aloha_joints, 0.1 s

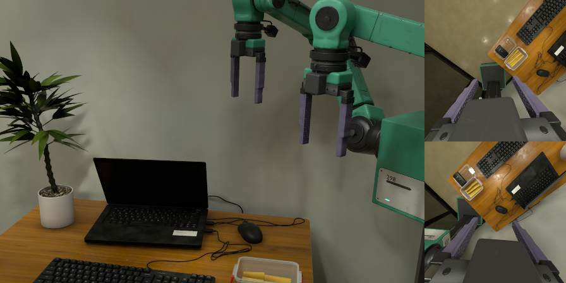R joints 15 144 8 90 146 -110 7, 311 -386 439, 0 0 -100, 0 -100 0, 80. L joints 147 -4 -103 62 148 -104 67, 385 -70 410, 0 0 -100, 0 -100 0, 80. Torso joints 673. Camera 1041 496 669, -55 -78 -29, -82 58 1
[2.568, -0.070, -1.791, 1.086, 2.581, -1.807, 1.168, 1.00, 0.270, 2.505, 0.145, 1.570, 2.542, -1.925, 0.123, 1.00, 0.673]

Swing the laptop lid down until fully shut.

[2.567, -0.072, -1.790, 1.082, 2.580, -1.810, 1.167, 1.00, 0.269, 2.504, 0.146, 1.569, 2.543, -1.926, 0.123, 1.00, 0.673]
